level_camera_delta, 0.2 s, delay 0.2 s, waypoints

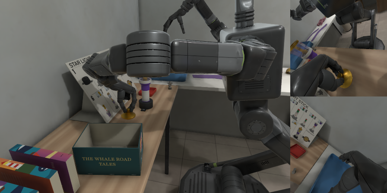R 182 81 1214, 0 100 0, -96 0 29, 96, tips 15 -12 123, 21 106 124, 4 106 125, -13 107 122, -28 104 102. L -84 342 674, 0 100 0, -84 0 -55, 9, tips 15 -34 125, 24 -58 126, 6 -58 125, -10 -40 59, -21 -40 53. Base. Camera 415, -1 39 92, 100 3 0

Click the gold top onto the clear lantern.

R500500500500500500500 L500407501500501499491t503480493i498512495m500509496r500499498l500499498 B500501500
